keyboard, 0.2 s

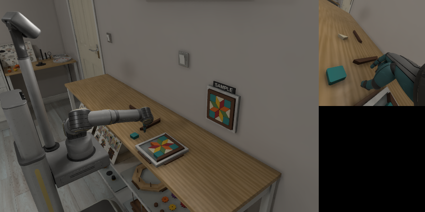R -109 700 1154, -17 96 22, 30 -17 94, 29, tips 12 11 105, 13 67 105, 5 36 62. Base. Camera 764, -2 44 90, 100 5 0

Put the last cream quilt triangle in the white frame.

> a18 w42 k1 q8 l2
